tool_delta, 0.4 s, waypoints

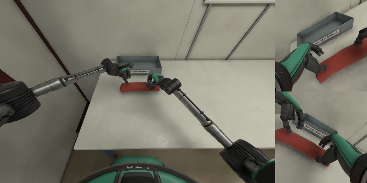R 85 472 453, -25 93 28, -8 -31 95, 42, tips 15 18 124, 24 75 126, 7 76 126, -10 40 66, -21 39 60. L -67 469 495, 26 97 -1, -5 1 -100, 42, tips 15 -18 124, 24 -75 126, 6 -75 125, -10 -41 66, -21 -40 59. Base. Head 0 46. Camera 1340, 0 77 64, 100 0 0

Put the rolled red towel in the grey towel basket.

R500500500t500500501i500501500m500500500r500500500l500500500 L502550501534496513499t500500500i500500500m500500500r500500500l500500500 B500500500
